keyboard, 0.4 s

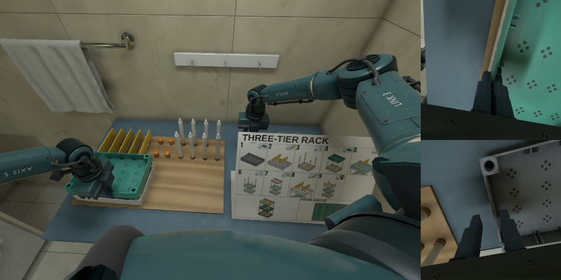R 161 560 534, -1 100 1, 100 1 -6, 26. L -330 560 284, 1 100 0, 8 0 100, 3. Base. Head -24 47. Camera 638, 0 73 68, 100 0 0

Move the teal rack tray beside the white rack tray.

L> f9 s1 x2
